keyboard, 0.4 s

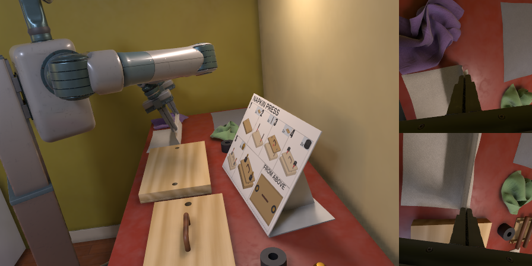R -180 471 1305, 34 94 1, 94 -34 4, 2. L -189 471 1545, 34 94 1, 94 -34 4, 2. Base. Camera 565, -5 36 93, 99 14 0

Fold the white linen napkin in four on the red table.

R> a33 f7 s1 l6 x2 L> a33 f7 s1 l6 x2
